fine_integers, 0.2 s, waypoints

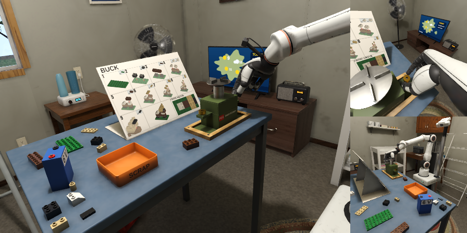R 596 -110 98, 40 30 -87, 62 -79 1, 16, tips 22 40 177, 23 93 178, 8 62 106, -14 57 94, -31 55 85. Base. Camera 57 679 398, 71 -60 -37, -67 -74 -9
59594,-11025,9816,-27276,-9452,-7346,1618,2178,4003,17690,2250,9300,17837,798,6202,10566,-1384,5719,9353,-3056,5533,8468,0,0,0

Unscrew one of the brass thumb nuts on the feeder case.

59582,-11096,9817,-27219,-9565,-7323,812,2178,4603,17690,2350,8800,17838,827,6239,10525,-1398,5797,9298,-3027,5538,8483,5,3,3
